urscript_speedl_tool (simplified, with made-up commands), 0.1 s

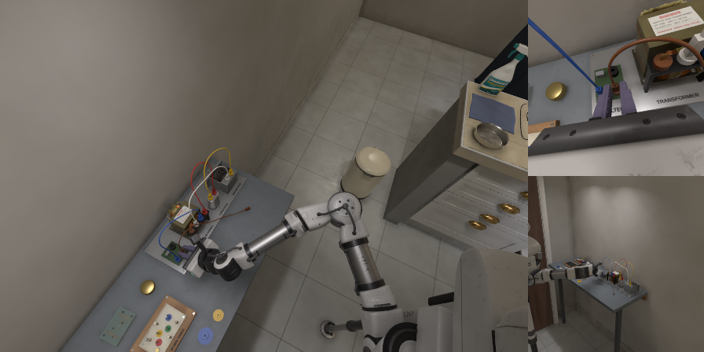R -202 913 274, -71 61 36, 46 1 89, 15. Base. Camera 960, 6 84 54, 100 -7 0

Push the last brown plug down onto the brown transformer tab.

speedl(in_tool([-0.008, 0.000, -0.044, 0.00, 0.00, 0.00]), a=5)
rq_move(221)
set_base([0.000, 0.000, 0.00])
